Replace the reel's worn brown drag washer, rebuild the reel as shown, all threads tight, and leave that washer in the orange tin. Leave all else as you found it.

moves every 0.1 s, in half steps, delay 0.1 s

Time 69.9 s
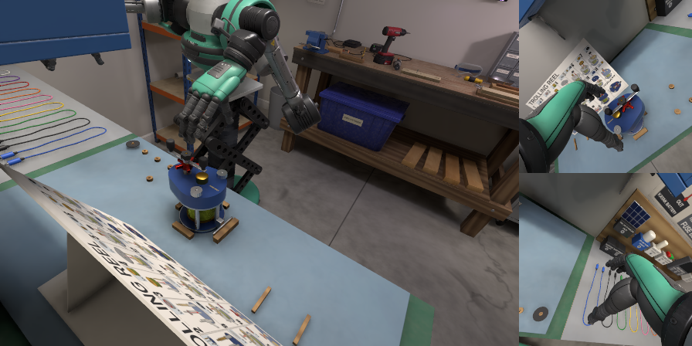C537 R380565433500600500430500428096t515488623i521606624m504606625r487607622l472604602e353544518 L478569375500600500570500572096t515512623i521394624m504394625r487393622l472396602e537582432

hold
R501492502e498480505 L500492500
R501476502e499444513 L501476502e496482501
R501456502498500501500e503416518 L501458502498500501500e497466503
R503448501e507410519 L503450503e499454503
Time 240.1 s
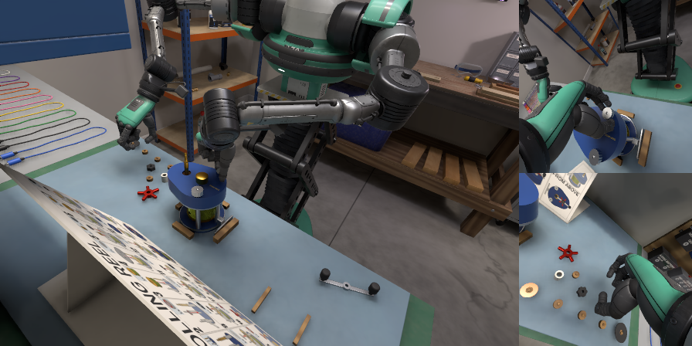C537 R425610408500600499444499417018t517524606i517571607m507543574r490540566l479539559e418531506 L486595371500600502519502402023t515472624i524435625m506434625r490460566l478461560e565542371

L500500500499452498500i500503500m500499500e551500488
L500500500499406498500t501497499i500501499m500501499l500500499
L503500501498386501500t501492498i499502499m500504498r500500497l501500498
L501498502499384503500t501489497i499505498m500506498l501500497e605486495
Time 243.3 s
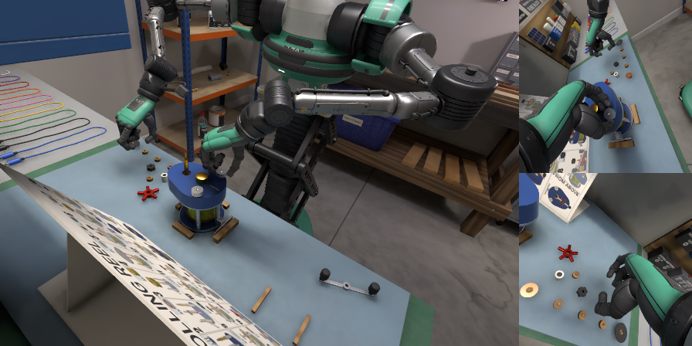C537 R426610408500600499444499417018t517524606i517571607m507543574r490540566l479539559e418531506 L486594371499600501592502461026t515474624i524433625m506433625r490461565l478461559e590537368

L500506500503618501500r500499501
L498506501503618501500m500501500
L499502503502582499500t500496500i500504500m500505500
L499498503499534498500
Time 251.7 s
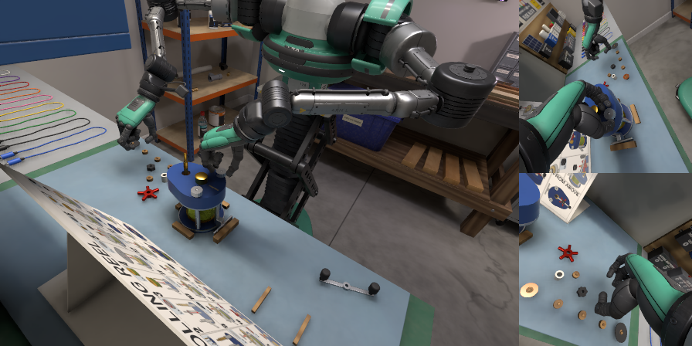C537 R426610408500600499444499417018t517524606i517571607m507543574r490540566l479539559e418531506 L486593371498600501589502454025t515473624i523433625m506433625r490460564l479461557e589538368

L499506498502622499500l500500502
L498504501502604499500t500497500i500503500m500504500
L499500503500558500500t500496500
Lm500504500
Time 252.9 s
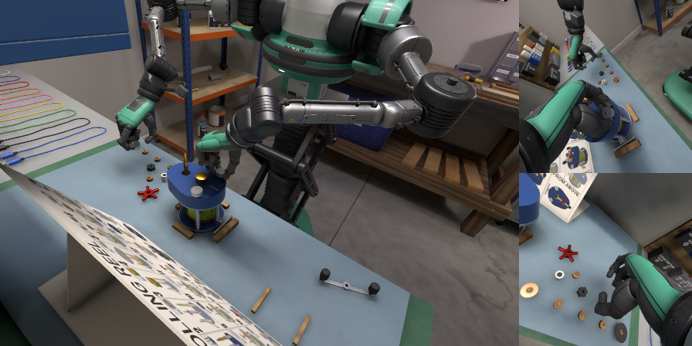C537 R426610408500600499444499417018t517524606i517571607m507543574r490540566l479539559e418531506 L486595370499600501586502448017t514469623i524437625m506437625r490460564l479461557e587540369

L500498504501416502500i499506498m500507497l500500498
L500498504500418500500t503490497r500500497l500500498e516500502
L500498504498416501500l500500498
L499498503498410501500m499505498r500500497l500499498
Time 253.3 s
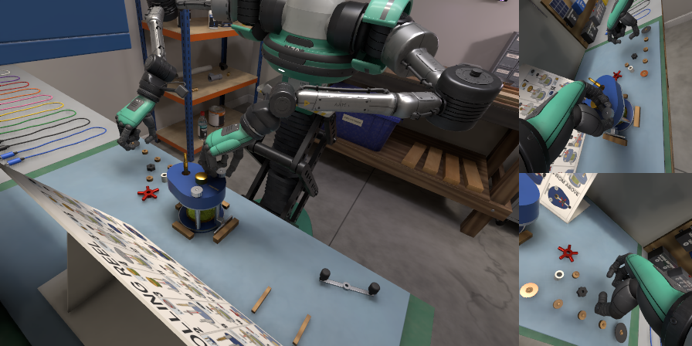C537 R425610408500600499444499417018t517524606i517571607m507543574r490540566l479539559e418531506 L486595371498600501600502509016t514469624i523437625m507438625r490460560l479460555e595537369

L498500501498400501500
L498500501499390498500
L498498501497384499500t504490497m500506498r499499499l500499498e406526503
L497498499497380499500
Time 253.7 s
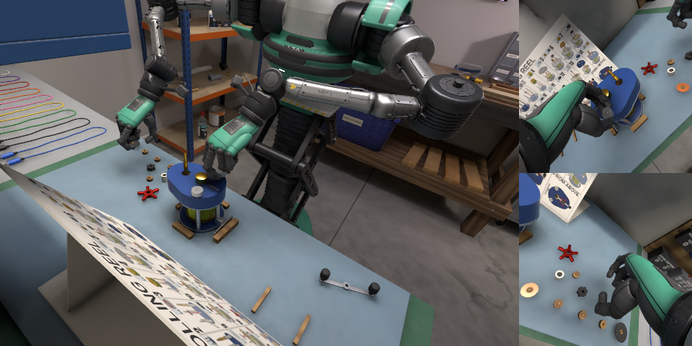C537 R426610408500600499444499417018t517524606i517571607m507543574r490540566l479539559e418531506 L486595371498600499569502572016t514469624i523437625m506438625r491460558l479459553e587543369

L497496499497378499500e382528523
L498496501497392499500t501493498i500503499m500503499e396514526
L498496501497436499500t500498500i500501500m500501500l500500501e435496515
L497496499497492499500t500501500i500499500m500499500e485476495
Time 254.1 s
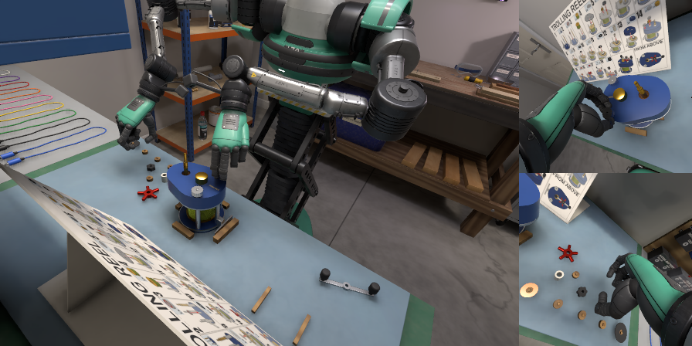C537 R425610408500600499444499417018t517524606i517571607m507543574r490540566l479539559e418531506 L486595371499600498492502600016t515469624i523437624m506439625r490459557l478459551e566548373

L499494498499556498500i500498500m500498500e542460477
L502492499500600500500t501501500i500497500m500498500
L503492501500618500500i500498500m500498499
L503494501500620500500t500500499
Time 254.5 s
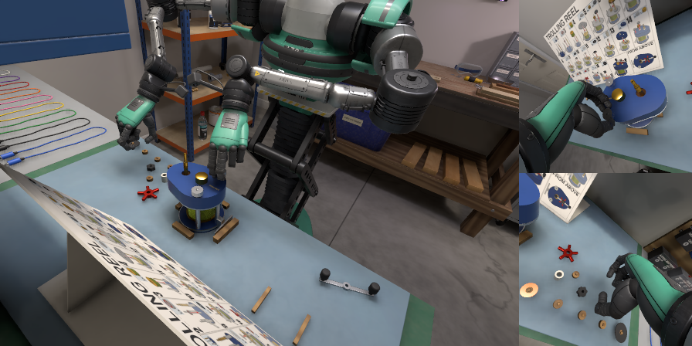C537 R425610408500600499444499417018t517524606i517571607m507543574r490540566l479539559e418531506 L485594371499600498521503598021t515472624i524435625m506436625r490459557l478459552e572542370

L502496499503616501500i500501500m500499500
L502498499503610501500t500501500i500500501m500498500r500500502l501501502
L502500499501598504500i500499501m500498501r501502503l501501504
L502498499501588504500t500502501r500501506l500500503
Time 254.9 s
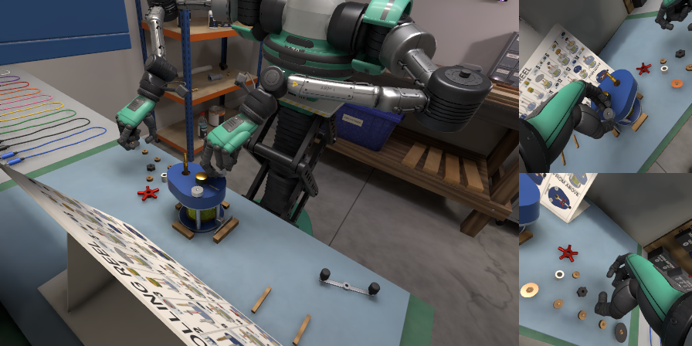C537 R426610408500600499444499417018t517524606i517571607m507543574r490540566l479539559e418531506 L485594371499600499588501548023t515472623i524435625m506434625r490459558l478459552e591537368

L500498496501582502500i500499500l500500503
L500498496501580502500i500499500
L499498498503580501500i500499500r500500502l500500502
L499498498503584501500r500500502
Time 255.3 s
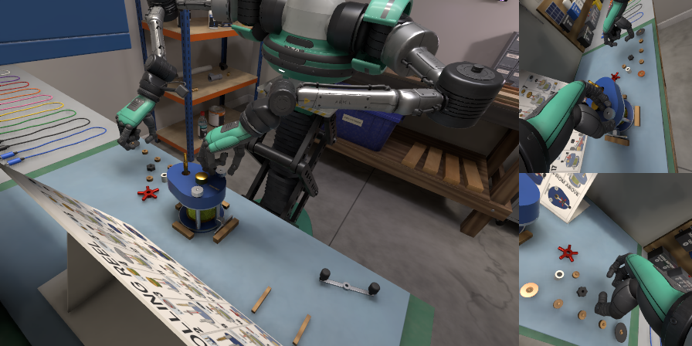C537 R426610408500600499444499417018t517524606i517571607m507543574r490540566l479539559e418531506 L486594371498600499599502488026t515474624i524433625m506433625r490460563l478459557e594536368

L499500498503598501500r500500502l500500501e437542503
L500504500502612499500
L500506500502620499500
L498504501502614499500
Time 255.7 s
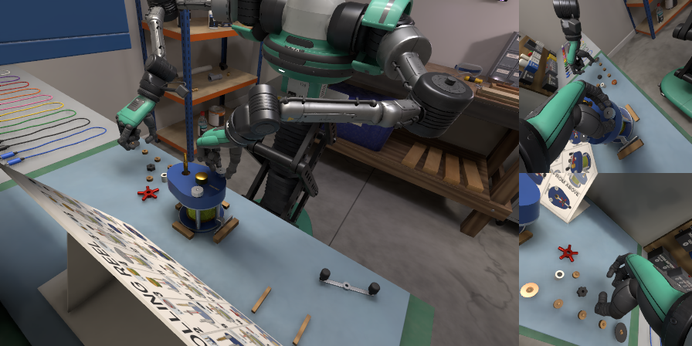C537 R426610408500600499444499417018t517524606i517571607m507543574r490540566l479539559e418531506 L486594370498600501575502434026t515474624i524433626m506433625r490460565l478459558e581542369

L499502503502572499500l501501501
L501500502
L504500499497504499500
Ll500501501
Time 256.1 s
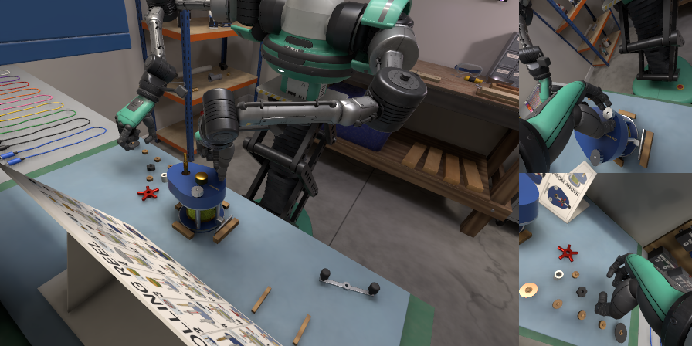C537 R425610408500600499444499417018t517524606i517571607m507543574r490540566l479539559e418531506 L485595371499600504520504402026t515474624i524433626m506433625r490460566l479460559e565543371

Lt500497500i500503500m500503500
L502498499t500495500i500505500m500505500
L504498499t500495500i500506500m500505500
Lt500499500i500501500m500501500
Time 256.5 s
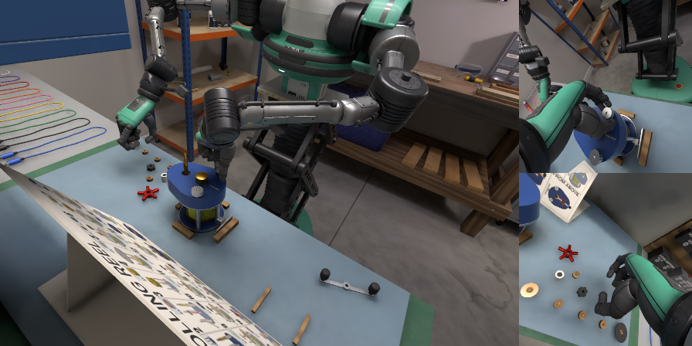C537 R426610408500600499444499417018t517524606i517571607m507543574r490540566l479539559e418531506 L486595371499600503519503402022t515472624i524435626m506435626r490460566l478461560e565543371

L502500499499492498500t500496499i500502499m500503498r500499499l501500499
L502500499499452498500t501492497i499503498m500505497r500500497l501500497e549500489
L502500499498408501500t501489496i499505498m500507497
L502500499498386501500t501490497m500506498r500500497l501500497
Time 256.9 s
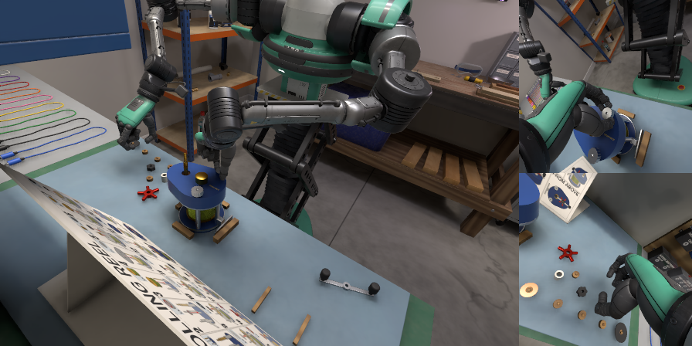C537 R425610408500600499444499417018t517524606i517571607m507543574r490540566l479539559e418531506 L486595371500600502533502406017t515469624i524437625m506436625r490460565l479461558e569543370

L502500499501384502500t501492498i499506499r500500497l501499497e604488496
L500498500501394502500r500500497
L500498500499404503500i499506498r500500497l500500498
L498500501499412503500r500499497l500500498
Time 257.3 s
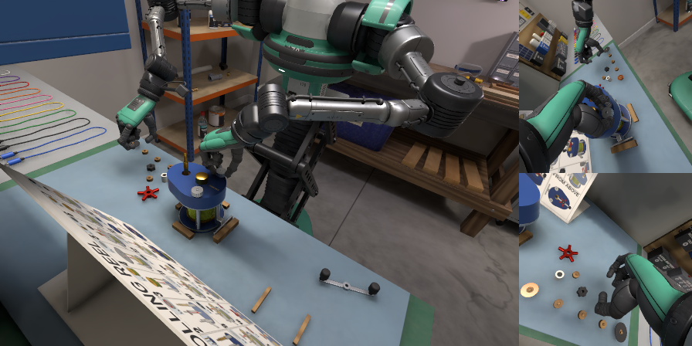C537 R426610408500600499444499417018t517524606i517571607m507543574r490540566l479539559e418531506 L486594371499600501591501459016t516468624i524437625m506436625r490460561l479460555e590541369

L500500500500414500500e520502503
L500500500500414500500
L500500500500408500500t500491497i499504499r500499498l500499499
L498500501498398501500
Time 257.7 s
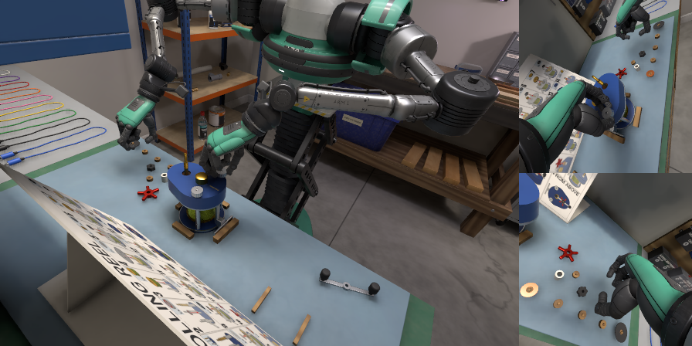C537 R426610408500600499444499417018t517524606i517571607m507543574r490540566l479539559e418531506 L486595371499600500599501514016t516468624i524438625m506437625r490459558l479460553e595540369

L497498499498388501500
L497498499498382501500t499491497r499499499l500499499e409526504
L499498498499378498500
L499498498499378496500
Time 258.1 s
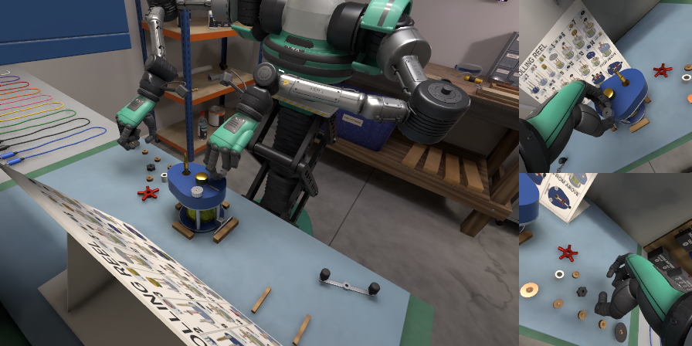C537 R426610408500600499444499417018t517524606i517571607m507543574r490540566l479539559e418531506 L486594371498600499561502579016t516468623i524437625m506437625r490459557l478459552e583546370

L500500500499394496500e396514524
L501498502499438496500
Le475484501
L502498499t499492498m500504499r500499500
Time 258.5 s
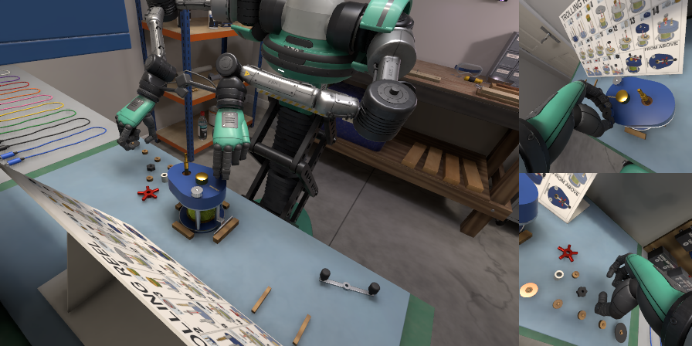C537 R425610408500600499444499417018t517524606i517571607m507543574r490540566l479539559e418531506 L486594371500600498484502599016t516468623i524438625m506437625r490458556l478458551e564549374

L502496499500500500500t499494499i499503499m500503499e498482494
Lt499493498
Lt499491498i499504499m500504498
Lt499493498i500502499m500503498
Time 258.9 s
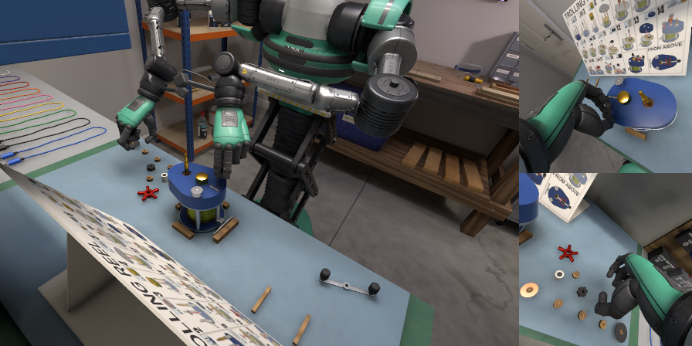C537 R426610408500600499444499417018t517524606i517571607m507543574r490540566l479539559e418531506 L486594371500600498482502598017t515469624i523438625m506437625r490457556l478458551e563546373

Lt499494499m500503499
hold
hold
L500490500t499494498e499486496
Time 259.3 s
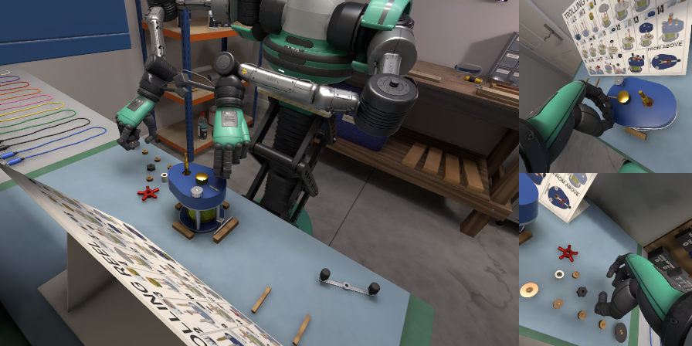C537 R425610408500600499444499417018t517524606i517571607m507543574r490540566l479539559e418531506 L486594371500600498482502598017t515469624i524438624m506436625r490457556l478458551e563546373

L500476500e497470493
L503466497500502500500e500458489
L505468491500504500500e506456489
L511476474500510500500e523464487
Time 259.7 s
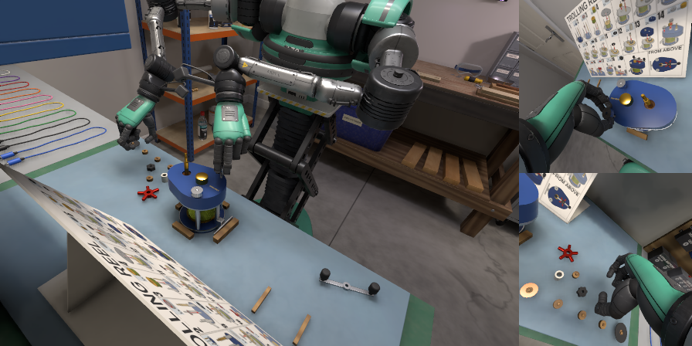C537 R425610408500600499444499417018t517524606i517571607m507543574r490540566l479539559e418531506 L486590370500600498483502599017t514469624i524438624m506436625r490457556l478458551e563541371

L517486455500518500500e544474485
L526492434502526499500
L531494421502532499500
L533498416500534500500t501493498
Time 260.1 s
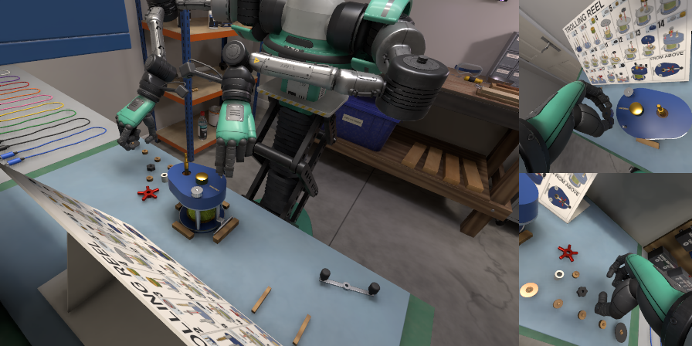C537 R425610408500600499444499417018t517524606i517571607m507543574r490540566l479539559e418531506 L489586361500600498495502600017t514469624i524438624m506436625r490457556l478458551e571535368

L530506419499536503500t501492498i499504500m500504498
L527524431499536503500t501490497i499504499m500505498
L522544446500536500500
L514564464500534500500i499505498m500506498
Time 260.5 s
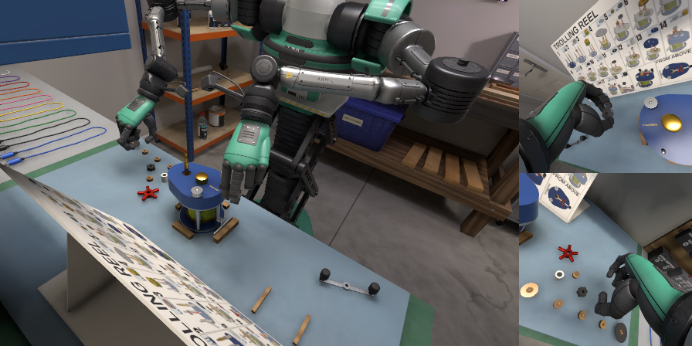C537 R426610408500600499444499417018t517524606i517571607m507543574r490540566l479539559e418531506 L495587346499600498518502598016t515468624i524438625m506436625r490457556l478458551e587534367

L509582479501534502500
L507592484501536502500i499505499
L506594487499536503500
L504584490499530503500
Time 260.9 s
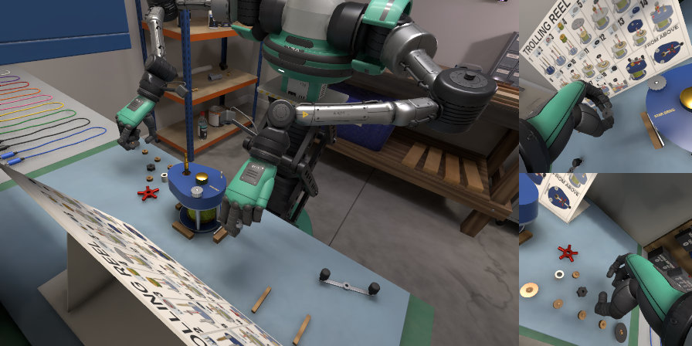C537 R425610408500600499444499417018t517524606i517571607m507543574r490540566l479539559e418531506 L498604338499600499546501589016t515468623i524438625m506436625r490457556l478458551e594539369

L505572491501526502500e502518506
L503558497500518500500e497512503
L502544499
L501528502
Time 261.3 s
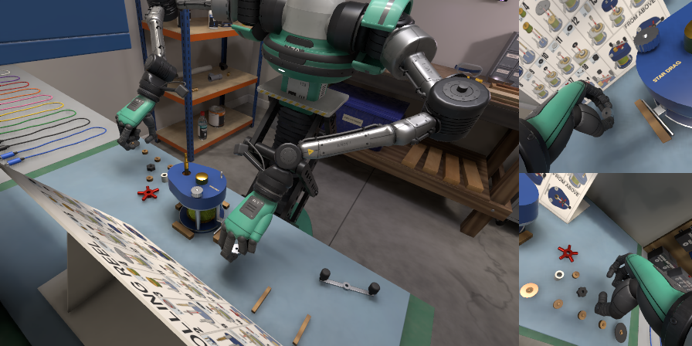C537 R426610408500600499444499417018t517524606i517571607m507543574r490540566l479539559e418531506 L499620336499600499562502578016t515468623i524438625m506436625r490457556l478458551e595544370

Lt500494499i499503499m500504499
hold
hold
L500500500i500503499
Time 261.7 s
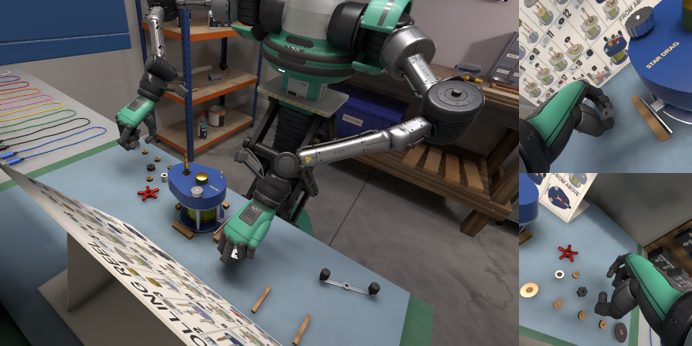C537 R426610408500600499444499417018t517524606i517571607m507543574r490540566l479539559e418531506 L499623336499600499563502578017t515469624i523438625m506436625r490457556l478458551e594545370

hold
hold
L500502500
L500504500
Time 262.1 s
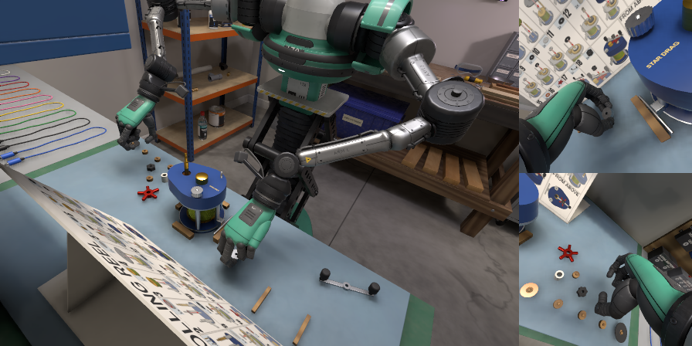C537 R426610408500600499444499417018t517524606i517571607m507543574r490540566l479539559e418531506 L499623336499600499562502578017t515469624i524438625m506436625r490457556l478458551e594545370

L500504500
L500504500
L500504500
L501504502
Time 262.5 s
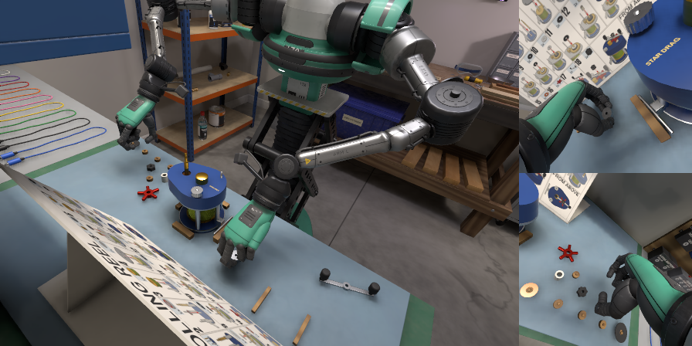C537 R426610408500600499444499417018t517524606i517571607m507543574r490540566l479539559e418531506 L499624336499600499562502578017t515469624i524438625m506436625r490457556l478458551e594546371

L501504502
L500506500
L500508500t501492497i499504499
L500500500t501490497m501505498
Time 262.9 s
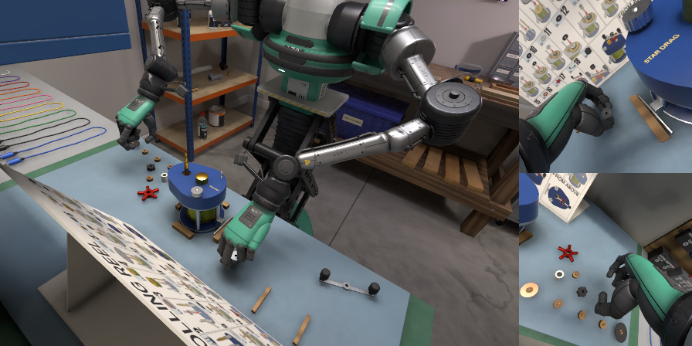C537 R426610408500600499444499417018t517524606i517571607m507543574r490540566l479539559e418531506 L499625336499600498562502578016t515469624i524438625m506437625r490457556l478458551e593546371

Lt501489497i499504499
L500500500
Lt501490497
hold
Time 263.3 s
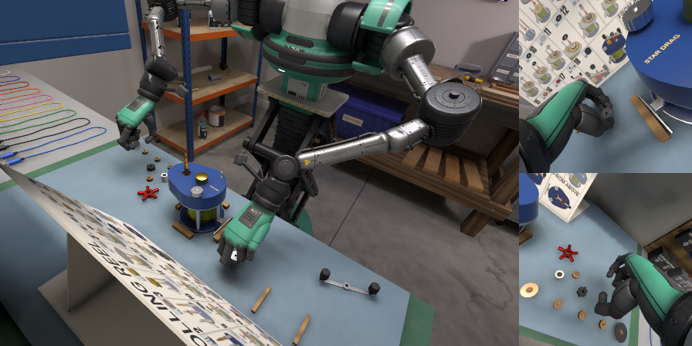C537 R426610408500600499444499417018t517524606i517571607m507543574r490540566l479539559e418531506 L499625336499600498562502578016t515468624i524438625m507436625r490457556l478458551e593546371

hold
Lt500493498i499503499m500504499
Lt500498500i500501500m500501500
Lt500501500i500499500m500499500
L500498500t500501500i500498500m500499500
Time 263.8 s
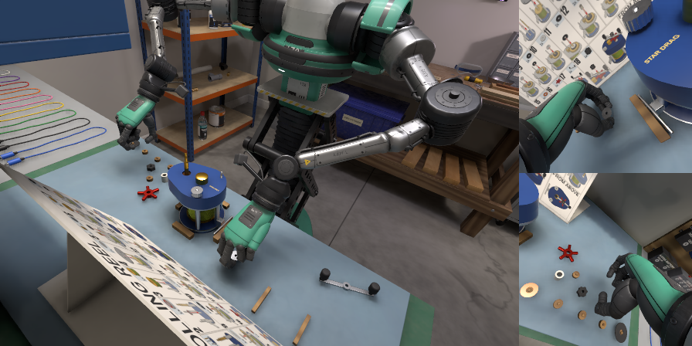C537 R426610408500600499444499417018t517524606i517571607m507543574r490540566l479539559e418531506 L499625336499600498562502578018t515469624i524438625m506436626r490457556l478458551e593546371

L500482500t500502500i500498500m500498500
L500468500t500502500i500497500m500497500
L500474500t500505500i500495500m500495500r500501502l500501501
Ll501502503
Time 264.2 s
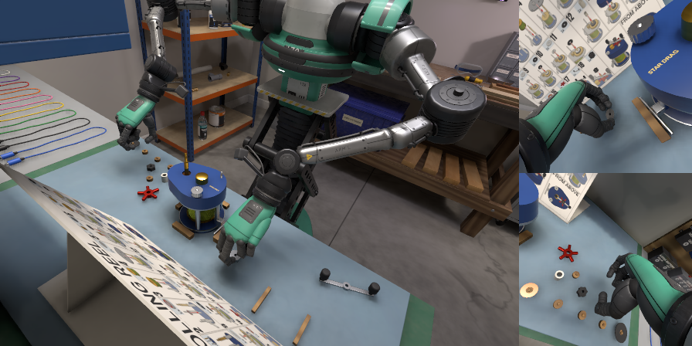C537 R425610408500600499444499417018t517524606i517571607m507543574r490540566l479539559e418531506 L499621336499600498562502578023t515472624i524434625m506433625r490457556l478458551e594545370

Lr500502506l501502505
Lt500502500r500501504
Li500499500
Lr500500502l500500502
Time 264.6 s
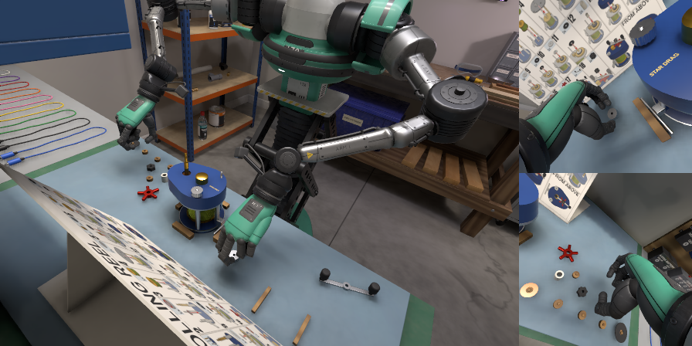C537 R426610408500600499444499417018t517524606i517571607m507543574r490540566l479539559e418531506 L499620336499600499562502578030t515475624i524431625m506430626r490459561l479461556e595544370

hold
L503498501r500500502l500500502
Lr500500502
Lr500500502l501500502
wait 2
L498482501500494500500t500499500m500502499
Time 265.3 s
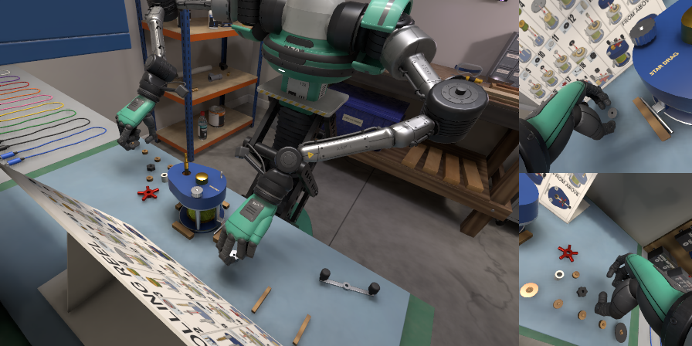C537 R426610408500600499444499417018t517524606i517571607m507543574r490540566l479539559e418531506 L499620336499600499562502578031t515476624i524430625m506430626r490459565l479461559e595544370

L496464501500486500500t501494499i499502500m500504499r500500499l500500499
L494444502498476501500t500499500i499500500m500501500r500500501l499500500
L491430506498470501500t500495500i500502500m500502500r500500499l500500499
L490422508500468500500t500501500i501500500m499500500r500500501l501500500e484474491
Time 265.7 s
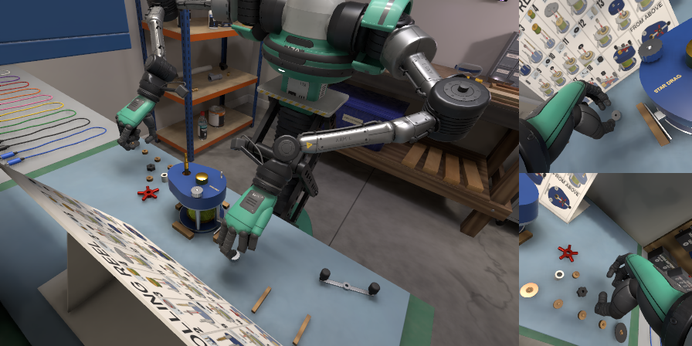C537 R426610408500600499444499417018t517524606i517571607m507543574r490540566l479539559e418531506 L498613337498600498554503584026t515473624i523431625m506432625r490459565l479461559e595543370

L490420508500466500500t500502500m500499500l501500500e477470490
L488422507499466498500
L483430511501466497500
L471442520499466498500
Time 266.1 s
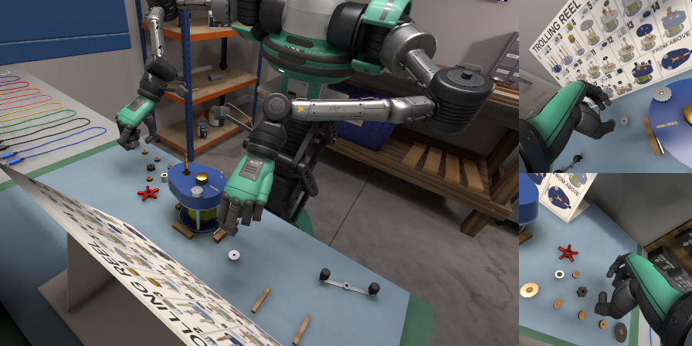C537 R426610408500600499444499417018t517524606i517571607m507543574r490540566l479539559e418531506 L496597338498600497532503595028t515474624i524431625m506432625r490459566l479461559e590538368

L462458528499466498500
L449476535499466498500
L441490541500466500500
L437500542500468500500e406502518
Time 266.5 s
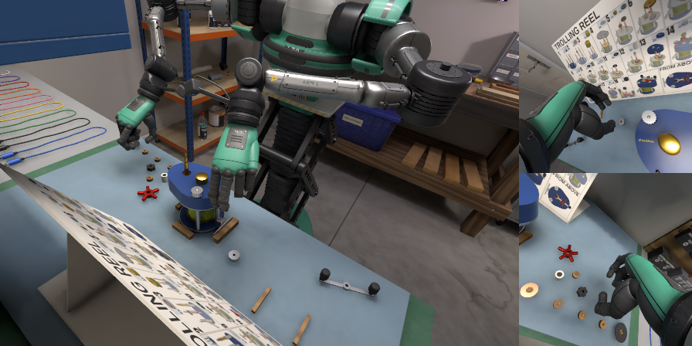C537 R426610408500600499444499417018t517524606i517571607m507543574r490540566l479539559e418531506 L489588344500600497507503600029t515475624i524431625m506431625r490459566l479461559e577536368

L445506539499470498500
L458508530497478499500
L474512521498486501500
L488508509500492500500
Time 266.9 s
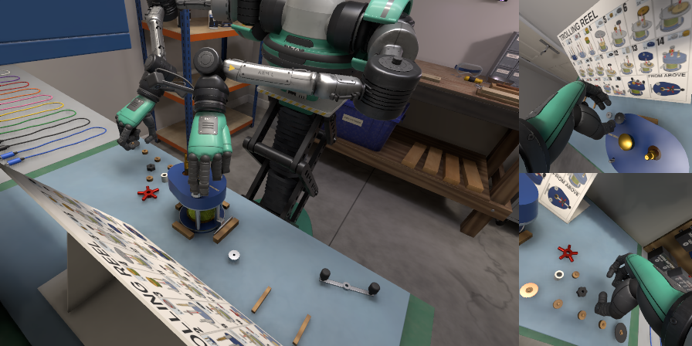C537 R425610408500600499444499417018t517524606i517571607m507543574r490540566l479539559e418531506 L477589352501600497486503599029t515475624i524431625m506431625r490459566l479461559e559538372

hold
L500500500
hold
L501500502500504500500
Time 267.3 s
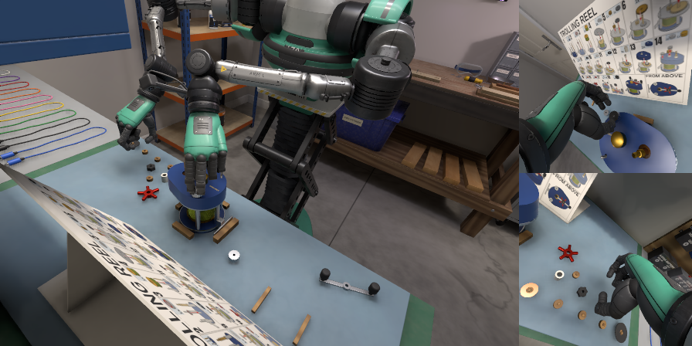C537 R426610408500600499444499417018t517524606i517571607m507543574r490540566l479539559e418531506 L475590353501600497482503598029t515475624i524431625m506431625r490459566l479461559e556538373

L500502500500518500500
L500504500500536500500
L500506500501554502500
L501508502501568502500e565490479
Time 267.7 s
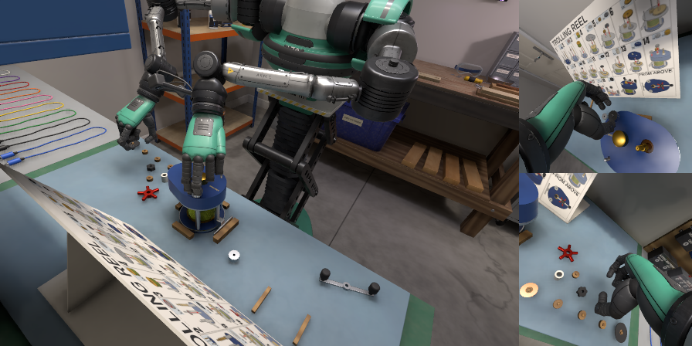C537 R425610408500600499444499417018t517524606i517571607m507543574r490540566l479539559e418531506 L475590353500600496501504600029t515475624i524431625m506431625r490459566l479461559e559538372

L503508501501568502500
L501506502500558500500t500499500i500501500m500501500
L501510502500538500500t500498500i499501500
L499514503503522501500t500500501
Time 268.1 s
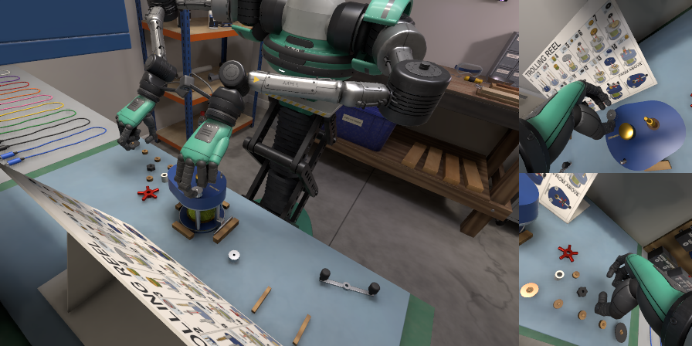C537 R426610408500600499444499417018t517524606i517571607m507543574r490540566l479539559e418531506 L475592353499600497541504591028t515475624i524431625m506432625r490459566l479461559e571537369

L500510500t500498500m500501500
Lt501493499i500504500m500504499r500500498l500500498
Lt500500501i501500500m500500501r500501500l500500501
Lt500502500m500499500l500500501
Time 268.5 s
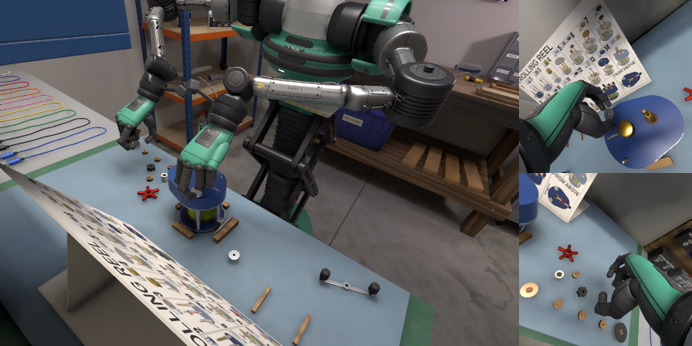C537 R425610408500600499444499417018t517524606i517571607m507543574r490540566l479539559e418531506 L475594353498600498550503587022t515471624i523434625m506434625r490459565l479461558e574538369

L500500500t500503500r500500501
L500504500m500499500
L500506500t500497500i500502500m500503500
L500506500t500495500i500504500m500504500
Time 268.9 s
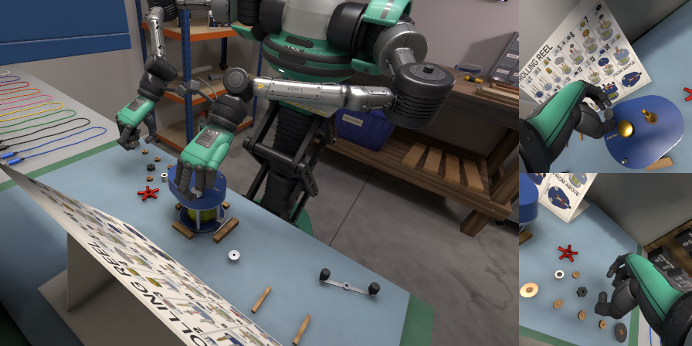C537 R425610408500600499444499417018t517524606i517571607m507543574r490540566l479539559e418531506 L475594353498600498550503587027t515474624i524432625m506433625r490460566l479461560e574538369

L500504500497500499500m500505500
Lt500501500i500504500m500504500
L500500500500496500500t500499500i499500500m499500500
L499500498500474500500t500493499i499501500m500502499r500500499l500500499
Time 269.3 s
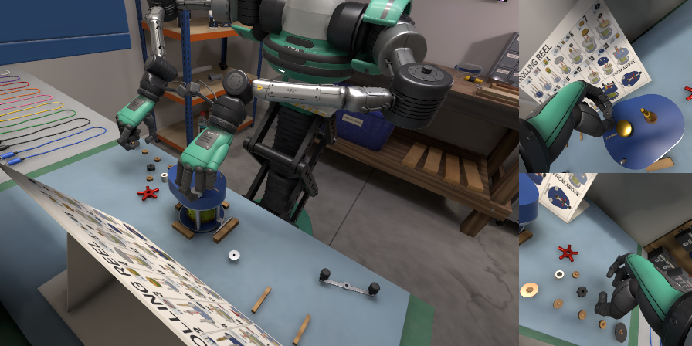C537 R426610408500600499444499417018t517524606i517571607m507543574r490540566l479539559e418531506 L475595353499600497550504587020t515472624i524437625m506437625r490460566l479461560e573539369

L498500501500452500500t501488497i499503499m500503498r500500497l501500497
L498500501500440500500m500504498e445504513
L497500499499436498500t502489497i500504499m500506498r500500497l501499497
L499498498497436499500r500500497l501500497
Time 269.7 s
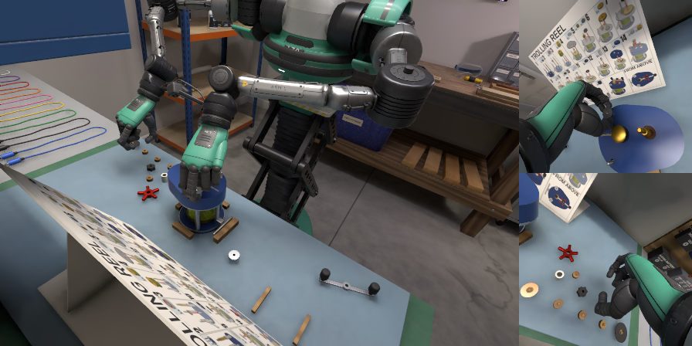C537 R426610408500600499444499417018t517524606i517571607m507543574r490540566l479539559e418531506 L475595353499600497523503597017t514469624i523437625m506437625r490460564l479461557e566540370

L500498500498440501500t502488497i499504499m500507498r500500497l500500498
L500498500500462500500t503488497i499504499r500500497l500500498
Lt503487497i499505499r500499497l500500498
hold
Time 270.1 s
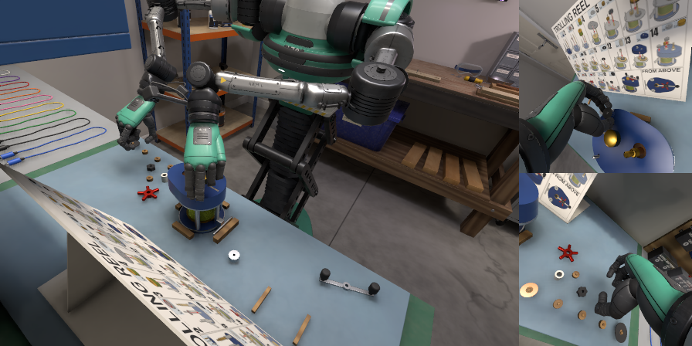C537 R425610408500600499444499417018t517524606i517571607m507543574r490540566l479539559e418531506 L475595353501600497483503598017t515469624i523438625m507437625r490460560l479460554e556542374

Lm499507497r500499498l500499498
Lt502491497i499504499m499505498
L499500498t500497499i500501499m500502499r500501500l500500501
L499498498500506500500t500501500i500499500m501499500r500501501
